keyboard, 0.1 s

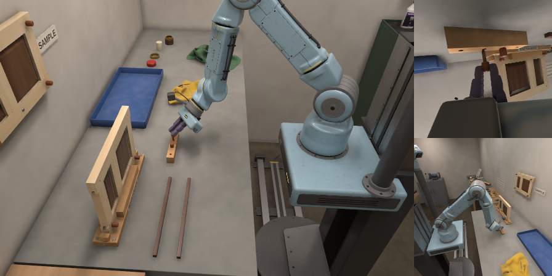R -105 681 874, -69 64 -34, 45 1 -89, 11. Base. Camera 745, 1 63 77, 100 -2 0

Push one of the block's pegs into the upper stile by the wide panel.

> a1 r5 i2 q2 j1 x11
